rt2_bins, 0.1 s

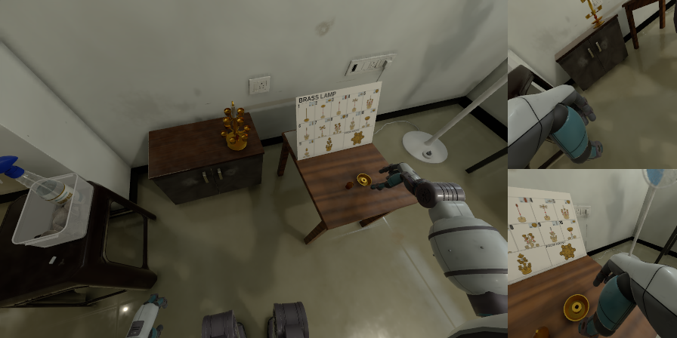R 582 -597 485, 32 31 -90, 70 -71 0, 51, tips 21 9 153, 22 107 155, 8 54 93. L 200 339 336, -1 0 -100, -100 0 1, 45, tips 21 -25 153, 30 -91 154, 6 -91 154. Base. Head -7 58. Camera 246 -9 1214, 52 -6 -85, -12 -99 0

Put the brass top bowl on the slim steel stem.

0 128 128 128 128 128 128 145 128 128 128 128 128 128 128 128 128 128 128 128 128 128 128 157 128 128 128 128 128 128 128 128 128 128 128 128 128 128
